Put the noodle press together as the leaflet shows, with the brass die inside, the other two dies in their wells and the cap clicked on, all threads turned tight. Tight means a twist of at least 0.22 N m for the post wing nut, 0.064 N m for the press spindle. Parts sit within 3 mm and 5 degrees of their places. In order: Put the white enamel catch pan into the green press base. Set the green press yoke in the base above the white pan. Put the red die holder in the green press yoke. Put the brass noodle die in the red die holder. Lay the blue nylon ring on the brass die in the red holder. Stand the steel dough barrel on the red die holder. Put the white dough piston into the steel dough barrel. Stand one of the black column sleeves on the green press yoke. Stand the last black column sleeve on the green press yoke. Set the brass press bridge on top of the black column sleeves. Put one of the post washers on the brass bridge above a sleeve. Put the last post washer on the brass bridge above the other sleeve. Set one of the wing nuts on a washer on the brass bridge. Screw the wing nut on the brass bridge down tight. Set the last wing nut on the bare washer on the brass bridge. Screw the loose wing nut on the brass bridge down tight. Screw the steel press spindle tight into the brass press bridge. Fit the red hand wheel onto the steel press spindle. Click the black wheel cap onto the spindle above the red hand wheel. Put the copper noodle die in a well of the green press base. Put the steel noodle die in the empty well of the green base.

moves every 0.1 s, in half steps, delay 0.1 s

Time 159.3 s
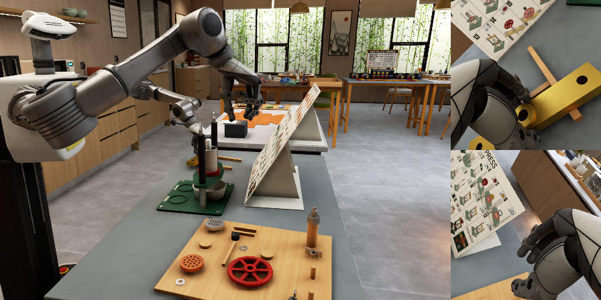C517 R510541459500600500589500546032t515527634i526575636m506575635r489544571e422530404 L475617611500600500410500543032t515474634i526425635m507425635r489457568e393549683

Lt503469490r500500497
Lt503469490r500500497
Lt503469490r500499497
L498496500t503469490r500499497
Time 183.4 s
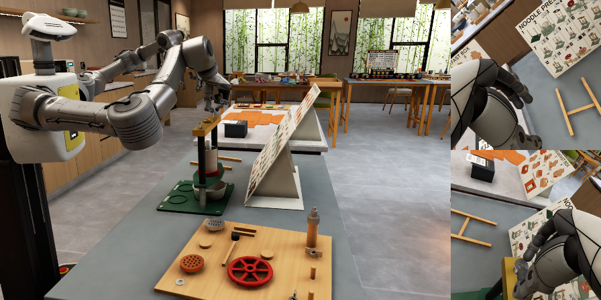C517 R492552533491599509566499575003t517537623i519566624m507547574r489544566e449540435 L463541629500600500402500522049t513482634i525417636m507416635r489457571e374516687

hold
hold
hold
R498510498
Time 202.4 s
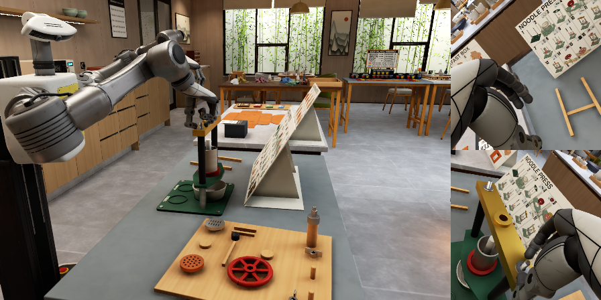C517 R483555489495599511583498555012t516531622i518571624m507547579r489544570e416536400 L463541629500600500402500522049t513482634i525417636m507416635r489457571e375516687

hold
R498490498
R500474498
R513468489
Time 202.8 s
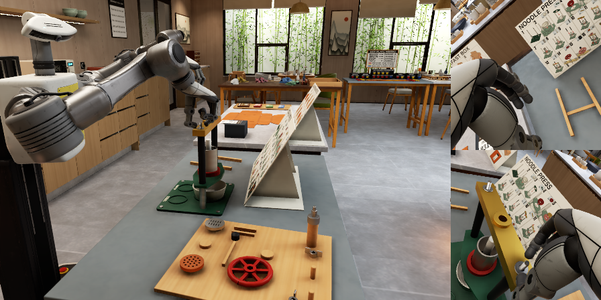C517 R483553489495599511583498555013t516531622i518572624m507547580r489543571e417535400 L463541629500600500402500522049t513482634i525417636m507416635r489457571e375516687

R534474476498502500500
R558486462496504500500
R575498457496506498500
R585510460496506496500
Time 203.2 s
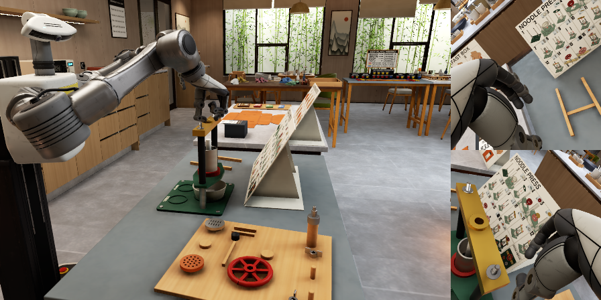C517 R495550482495599510585499553013t516531622i518572624m507547580r489543571e420535403 L463541629500600500402500521049t513482634i525417636m507416635r489457571e375516687

R590522472494508496500
R583526482494508496500
R569520487
R545512491498502496500
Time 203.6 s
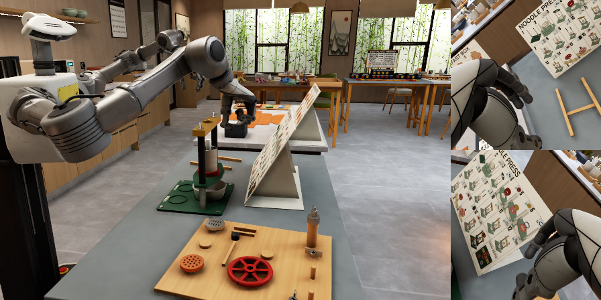C517 R513555477496600507587500549013t516531622i518572624m507547580r489543571e429539409 L463541629500600500402500522049t513482634i525417636m507416635r489457571e375516687

R518504495498502496500
hold
hold
R498498500
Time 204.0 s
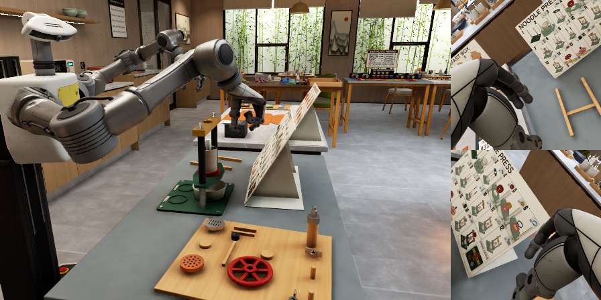C517 R515555476498600506587499549013t516531622i518572624m507547580r489543571e430539410 L463540629500600500402500522049t513482634i525417636m507416635r489457571e374516687

Rt500499501i500501502m499500502
Rt498493506i499510508m499500510
Rt495479512i502524512m498515537
Rt494467510i506533509m499539550
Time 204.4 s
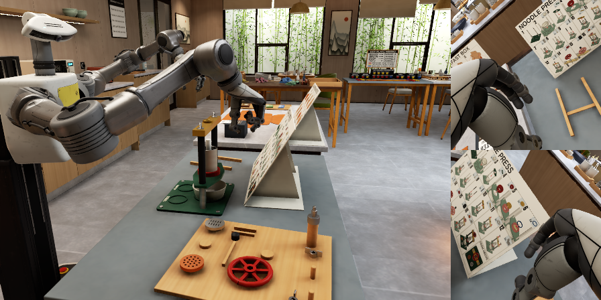C517 R515556476498600506587499549028t514522630i517585633m506548596r489543571e430539410 L463541629500600500402500522049t513482634i525417636m507416635r489457571e375516687

Rt495470504i505526503m500561540
Rt497482499i506514499m502544517
Rt499491498i504505499m502526502
Rm501511499
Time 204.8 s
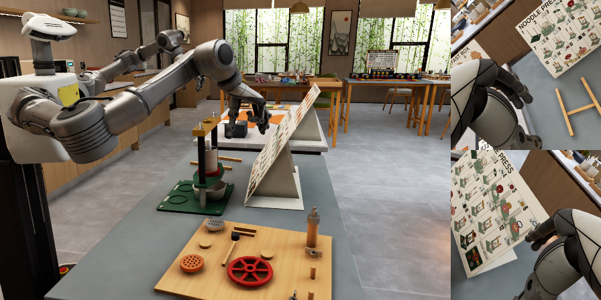C517 R515556476498600506587499549101t509492634i525611635m507606636r489543571e430539410 L463541629500600500402500522049t513482634i525417636m507416635r489457571e375516687

hold
B500496500
B500486500
B501471500
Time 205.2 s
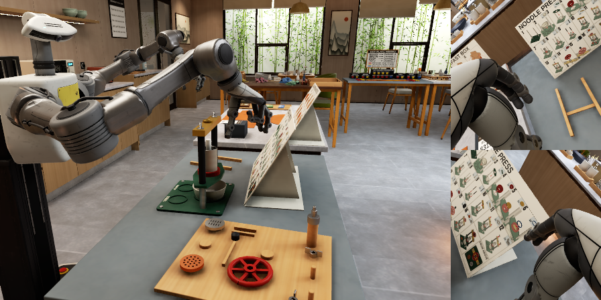C517 R516555474498600505587499549104t509490633i526611635m507613635r489543571e430539408 L463541626500600500402501521049t513482634i525417636m507416635r489457571e375516685

B501458500
B501448500
B501443500
B502442500
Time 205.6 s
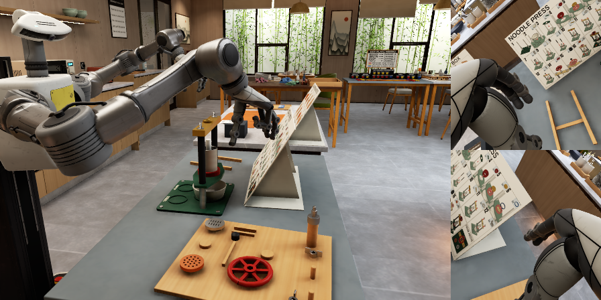C517 R519556452498600506587499549104t509490633i526611635m507613635r489543571e433539387 L466540605500600500402500522049t513482634i525417636m507416635r489457571e378516664

B502446500
B501455500
B501467500
B500481499
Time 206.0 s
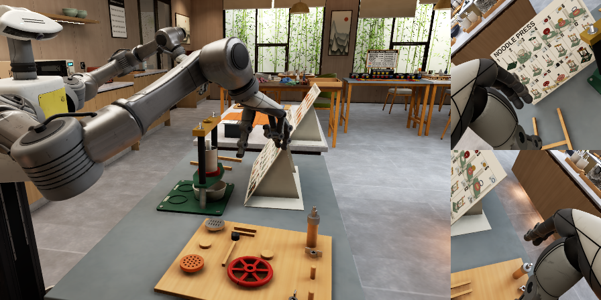C517 R522556432498600507587499549104t509490633i526611635m507613635r489543571e437539368 L470540584500600501402500522049t513482634i525417636m507416635r489457571e381516645

hold
hold
hold
hold
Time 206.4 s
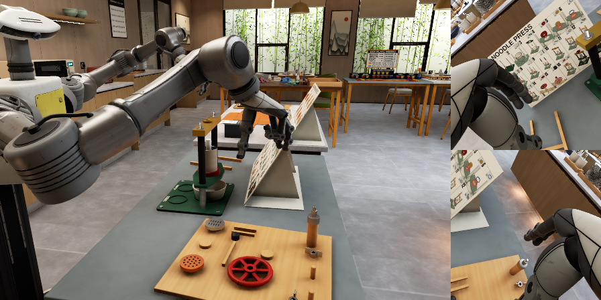C517 R522555432498600506587499549104t509490633i526611635m507613635r489543571e436539366 L469541585500600500402500522049t513482634i525417636m507416635r489457571e381516643

hold
hold
hold
hold
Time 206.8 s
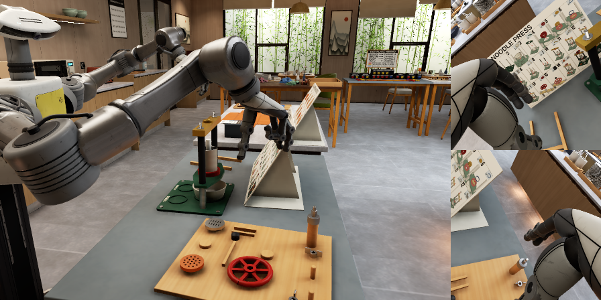C517 R522556432498600506587499549104t509490633i526611635m507613635r489543571e436539366 L470541584500600500402500522049t513482634i525417636m507416635r489457571e381516643

hold
hold
R519518489t501505501i500499500m500496500
R541540477500502500500t501509501i500495500m500492500
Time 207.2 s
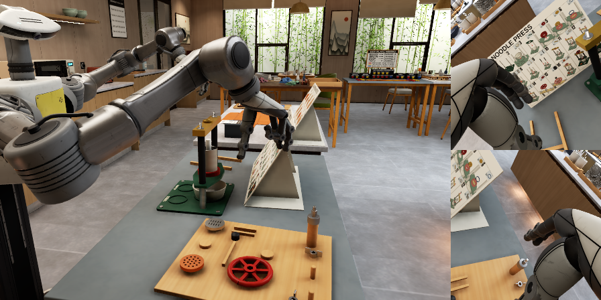C517 R525558430498600506587499548100t509493634i526608636m507611635r489543571e437540366 L469540584500600500402500522049t513482634i525417636m507416635r489457571e381516643

R558560468498504498500t502511500i500493499m500489500
R568570465496504498500t502510500i500495499m500489501
R574574465496504498500t502509500m500490500
R574574469496504496500t502510500i500496499m500490500
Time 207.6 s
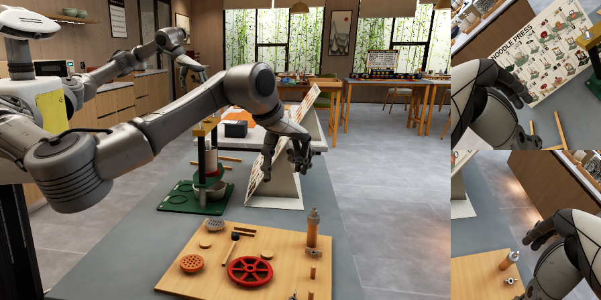C517 R540573423498600504589500546076t511506634i525600636m507597635r489543571e442546371 L470541584500600500402500522049t513482634i525417636m507416635r489457571e381516643

R572578473496506496500t502511500i500493500m500489500
R567584479496506496500t502511500i500490500m500489500
R551594488496504496500t502510500i500489500m500489500
R536598498496504496500t501509500i500490500m500489500
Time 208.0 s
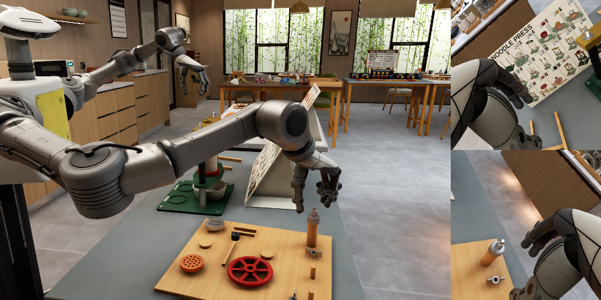C517 R552590419499600502590500543053t513518634i525590636m507584635r489543571e448554380 L470541584500600500402500522049t513482634i525417636m507416635r489457571e381516643

R518588501496504496500t501507500i500490500m500495500
R504570502t500502500i500495500m500496500
R498538500t500502500i500494500
R496512500i500497500m500498500
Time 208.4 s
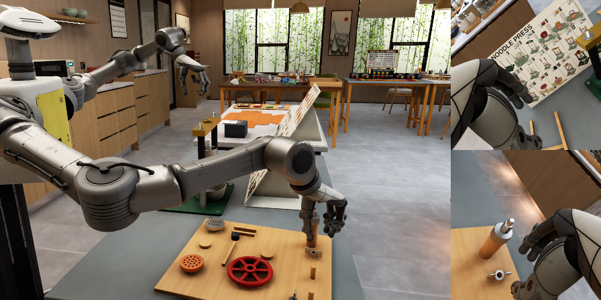C517 R555604419500600501591500542039t514524634i525580636m507577635r489543571e448561383 L470541584500600500402500522049t513482634i525417636m507416635r489457571e381516643

Rt501512497i500493498m500493498r500500498
Rt500499500i500498500m500499500r500500501
R498502502t500498500m500502500r500500501
R495518508t499495502e504504506
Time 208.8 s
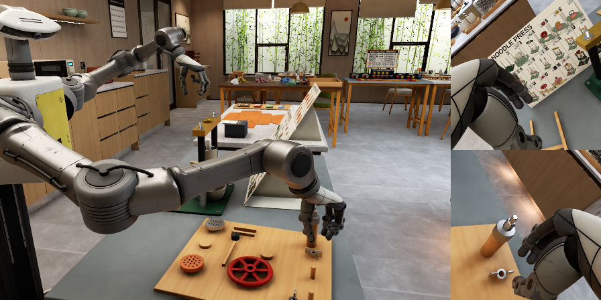C517 R555605420500600500591500542033t515526633i525576636m507575635r489543571e448562383 L469541584500600500402500522049t513482634i525417636m507416635r489457571e381516643

R493536515t500498501
R493546513498500500500
R495546508
R496534502
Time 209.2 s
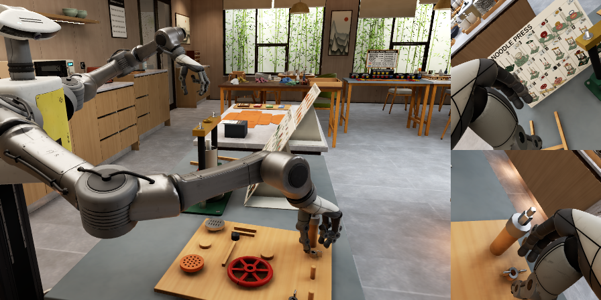C517 R554614422500600499591501542036t514525634i525577636m507577635r489543571e448566384 L470541584500600500402500522049t513482634i525417636m507416635r489457571e381516643

R496520500
R496510500
hold
hold
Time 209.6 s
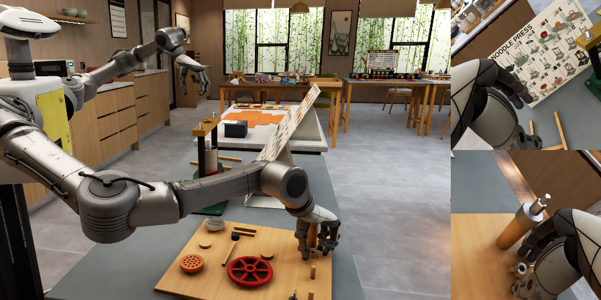C517 R554617422500600499591500542036t514525634i525576636m507577635r489543571e447567384 L469541584500600500402500522049t513482634i525417636m507416635r489457571e381516643

Rt500503500i500497500m500499501
Rt501506500i500494500m500496501
Rt501506500i500494500m500495500
Rt501505500i500493500m500494500
Rt501504500i500493500m500494500
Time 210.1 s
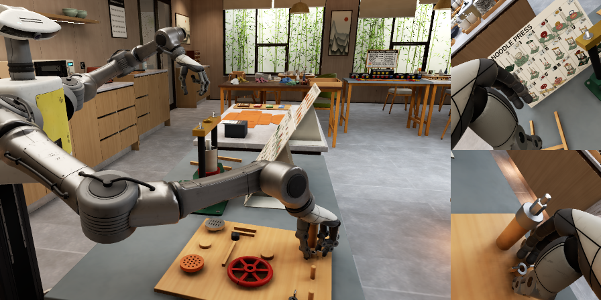C517 R554617422500600500591500542024t515531634i526571636m507572636r489543571e447567384 L469541584500600500402500522049t513482634i525417636m507416635r489457571e381516643

Rt501504500i500493500m500495500
Rt501504500i500493499m500494499
Rt501505500i500492499m500494500
Rt501505500i500493500m500495500
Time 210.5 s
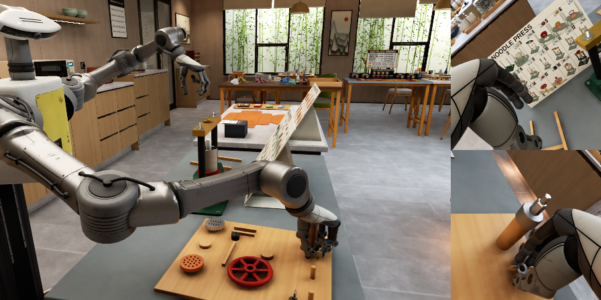C517 R554617422500600499591500542013t516535635i526562636m507565635r489543571e447567384 L469541584500600500402500522049t513482634i525417636m507416635r489457571e381516643

Rt500499500i500499500m500495500
Rt501505498i499498498m500498498
Rt501512496i498495497m500496497r500500497
Rt502517495i498494497m499495497
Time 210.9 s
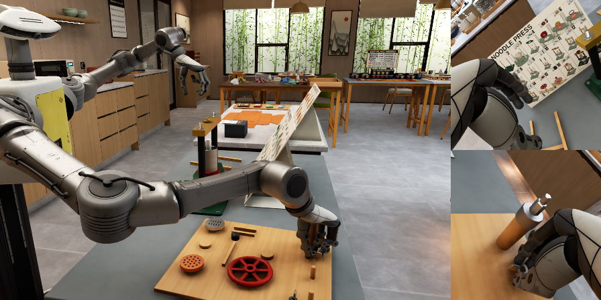C517 R554617422500600499591500542010t516536634i526561635m507563635r489543571e447567384 L470541584500600500402500522049t513482634i525417636m507416635r489457571e381516643

Rt501512496i499494498m499496498r500500497
Rt501511497r500500497
Rt501510497m500495498r500500497
Rt500510497r500500497
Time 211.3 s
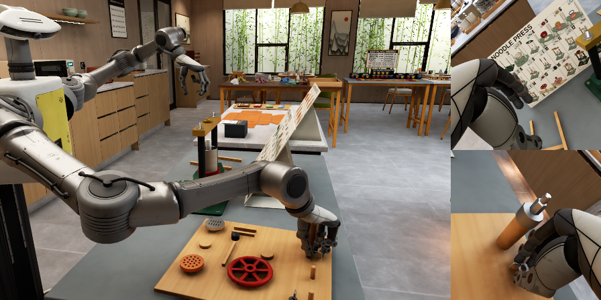C517 R554617422500600499591500542009t516537634i526561635m506563635r489543566e447567384 L470541584500600500402500522049t513482634i525417636m507416635r489457571e381516643

Rt500510497r500501497
Rt500510497r500501497
R498494498t500510497r500501497
R496478496t500510497
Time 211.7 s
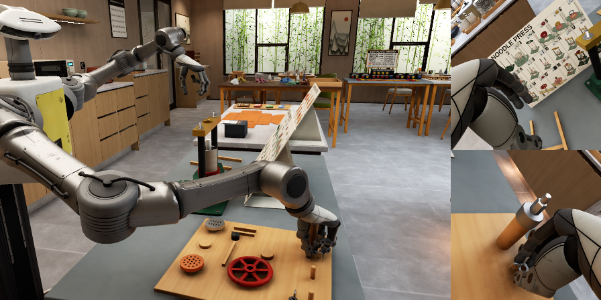C517 R554617422500600499591500542009t516537634i526561635m507563635r489545562e447567384 L470541584500600500402500522049t513482634i525417636m507416635r489457571e381516643

R491458493t500510497r500501498
R479436483t500510497
R466420476t500510497r500502499
R455408485t500511497
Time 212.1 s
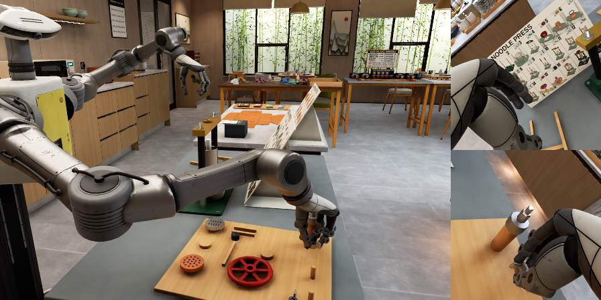C517 R550605419500600499591500542009t516537634i526561635m507563635r489546561e444562378 L470541584500600500402500522049t513482634i525417636m507416635r489457571e381516643

R450404499t500513497i498493498m500494498
R451406521t500514495i498492497m500493497
R455408541t500515495e495458486
R458412555t500515495
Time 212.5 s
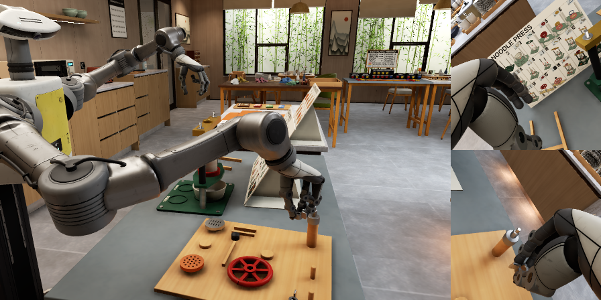C517 R540585423501600499591500542009t516537634i526560635m507563635r489547560e441553371 L469541584500600500402500522049t513482634i525417636m507416635r489457571e381516643

R458418565502498502500t500515495
R459424573502496502500t500515495
R461428577502496500500t500515495
R462434581502496500500t500515495
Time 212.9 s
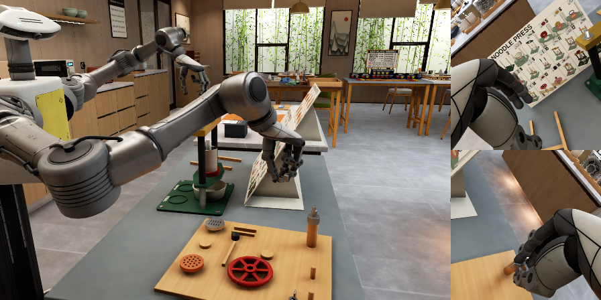C517 R532569438501600500590499543008t516537634i526560635m507563635r489547560e443547373 L469541584500600500402500522049t513482634i525417636m507416635r489457571e381516643

R462438585502494502500t500515495
R460442589502494502500t500515495
R460448589502496502500t500515495
R460452591502496502500t500515495
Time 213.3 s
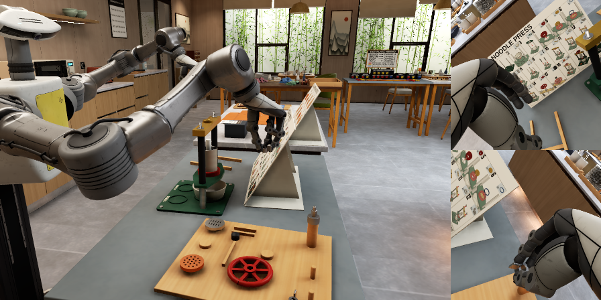C517 R524557457500600501589499546008t516537634i526560635m507563635r489547560e450543381 L470541584500600500402500522049t513482634i525417636m507416635r489457571e381516643

R460456593502494500500t500515495
R458460595502494500500t500515495
R458466595502494502500t500515495e532478558
R458470595502494502500t500515495
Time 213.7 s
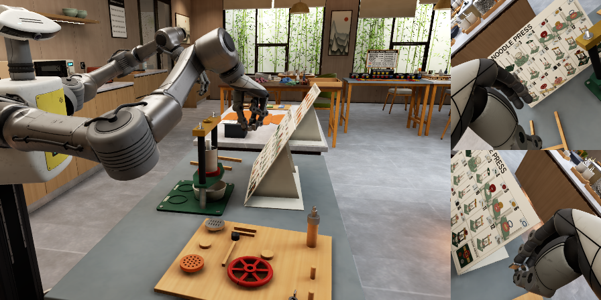C517 R515549478500600502587499550008t516537634i526560635m507563635r489547560e457538393 L469541584500600500402500522049t513482634i525417636m507416635r489457571e381516643

R456472595502496500500t499515495
R457478597502496500500t499514495
R455482597502496500500t499514495
R455486597502496500500t499515495
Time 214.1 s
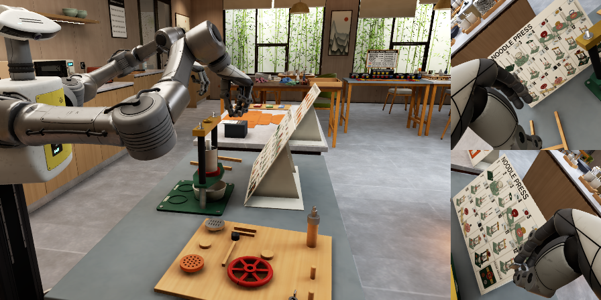C517 R506544499499600503585499552009t516537634i526560635m507563635r489547560e463534407 L469541584500600500402500522049t513482634i525417636m507416635r489457571e381516643

R454488595502496500500t499515495
R455490597t499515495
R456494595t499513496i498493498
R458498591t499510497i499495498m500495498
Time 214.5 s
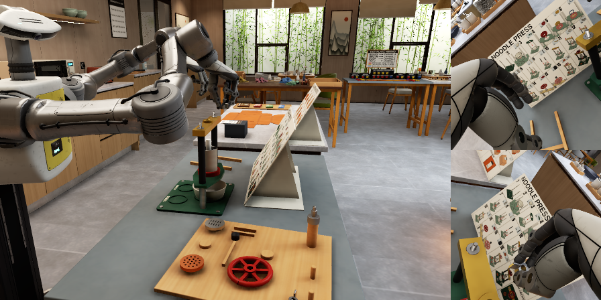C517 R496543524499600504584499554009t516537634i526561635m507563635r489547560e467531425 L469541584500600500402500522049t513482634i525417636m507416635r489457571e381516643

R460504583t499511497i499493498
R472512554t499511497i499494498
R486518525t498510497
R494512506t499510497
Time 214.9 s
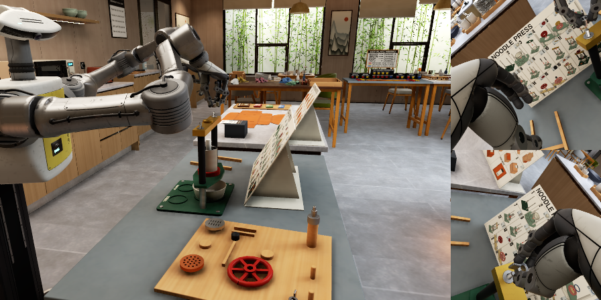C517 R491545534499600503584499554009t516537634i526560635m507563635r489547560e467531436 L469541585500600500402500522049t513482634i525417636m507416635r489457571e382516643

Rt499510497
Rt499511497
Rt499511497
R498500496t498510497
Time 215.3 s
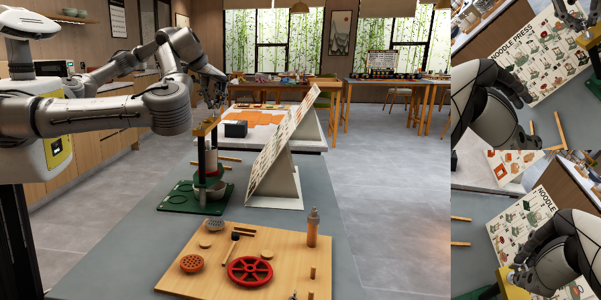C517 R491546534499600504584499554009t516537634i526560635m507563635r489547560e467532437 L469541584500600500402500522049t513482634i525417636m507416635r489457571e381516643

R498506494500500498500t498511497
R497512492t498511497e500502494
R498510494t498511497
R498504494t498511497
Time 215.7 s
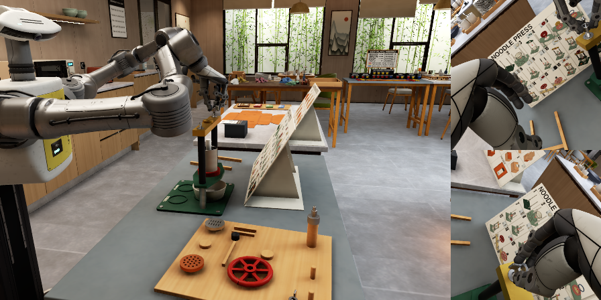C517 R491548534500600504584498554009t516537634i526560635m507563635r489547560e467532435 L469541584500600500402500522049t513482634i525417636m507416635r489457571e382517643

Rt498511497
R496498498t498511497
Rt498510497
R496500500t498510497
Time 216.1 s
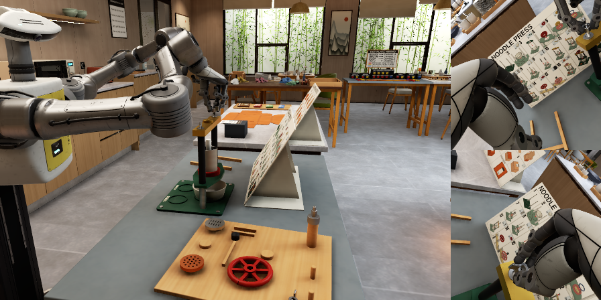C517 R491548534500600504584498554009t516537634i526560635m507563635r489547560e467533435 L469541584500600500402500522049t513482634i525417636m507416635r489457571e382517643

R498500500t498511496
Rt498511496
R500498498t499513496i498494498
R500500496t498510497i499495498m499496498
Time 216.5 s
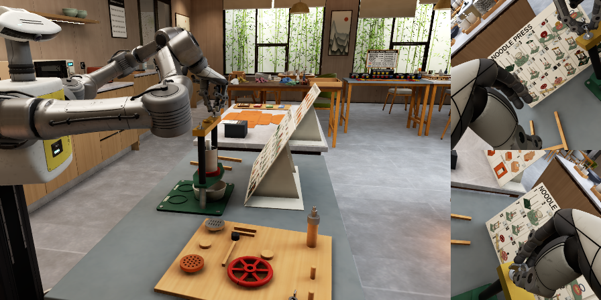C517 R491548534500600504584498554009t516537634i526560635m507563635r489547560e467533435 L469541584500600500402500522049t513482634i525417636m507416635r489457571e382517643

Rt498510497
R498502496t498510497
Rt498510497
Rt498510497
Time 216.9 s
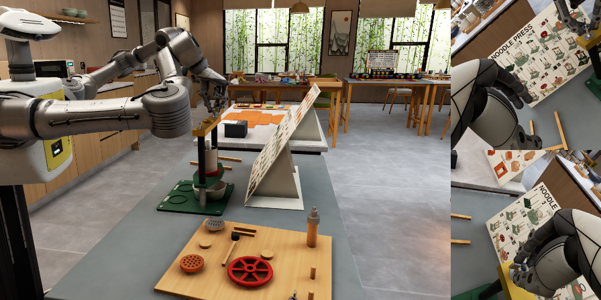C517 R491549534500600504584498554009t516537634i526560635m506563635r489547560e467533435 L469541584500600500402500522049t513482634i525417636m507416635r489457571e382517643

Rt498510497
Rt498510497
Rt498510497
Rt498510497
Rt498510497
R498496496t498510497
Rt498510497
R498498496t498510497
Rt498510497
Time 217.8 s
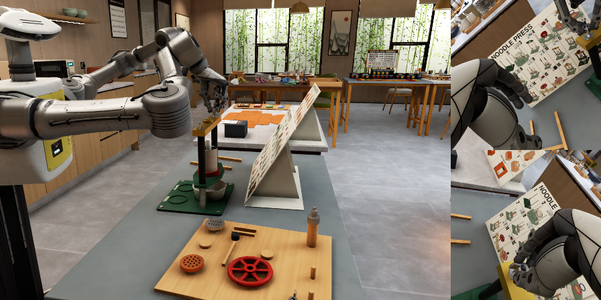C517 R491549534500600504584498554009t516537634i526560635m506563635r489547560e467533435 L469541584500600500402500522049t513482634i525417636m507416635r489457571e382517643

Rt498510497
R498500498t498510497
R498506498500500502500t497510497
R498510498500500504500t497510497
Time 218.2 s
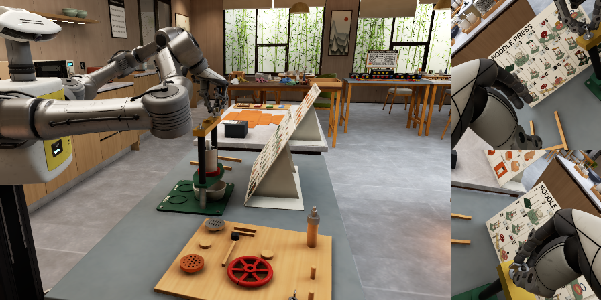C517 R491550534499600504584499554009t516537634i526560635m506563635r489547560e467534435 L469541584500600500402500522049t513482634i525417636m507416635r489457571e382517643

R500510496500500504500t497510497
R500508496t497510497
Rt497510497i498494498
R498500496t497511497
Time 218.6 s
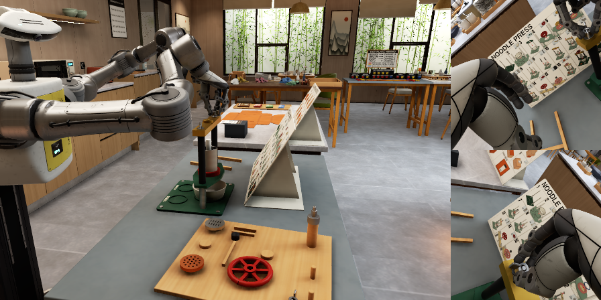C517 R491551534498600504584500554009t516537634i526561635m506563635r489547560e468535435 L469541584500600500402500522049t513482634i525417636m507416635r489457571e382517643

Rt497512496i498493497m500494498
Rt497514496i498492497
Rt499507498i499496499m500497499
Rt500499500i500500501m499500500
Ri500501500m500501500
Rt500499500
Rt500499500i500501499m500501500
Rt500499500i500501500m500502500
Rt499495500i500505500m500505500
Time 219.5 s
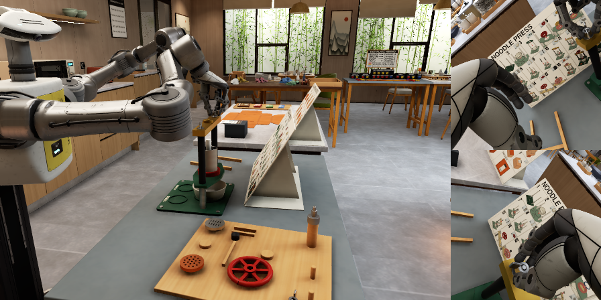C517 R491552533497600504584500554013t516535634i526563635m506565635r489547560e468535435 L469541584500600500402500522049t513482634i525417636m507416635r489457571e382517643

Rt499492500i500512500m500509500r500498505
Rt498490500i499514499m500511500
Rt498490500i500512500m500511500r500499506
Rr500499506
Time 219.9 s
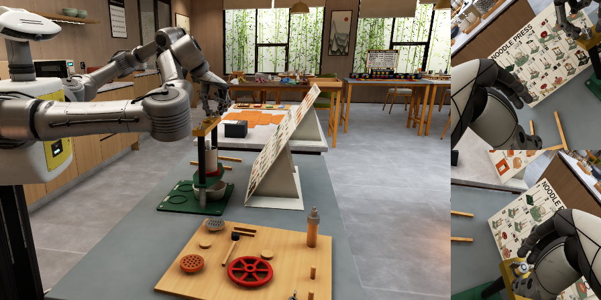C517 R491552533497600504584500554037t514525634i525578635m506577635r489545566e468535435 L469541584500600500402500522049t513482634i525417636m507416635r489457571e382517643

Rm500503500
Rt500499500r500499503
Rr500499502
R500496500498500498500
R504494506494500496500
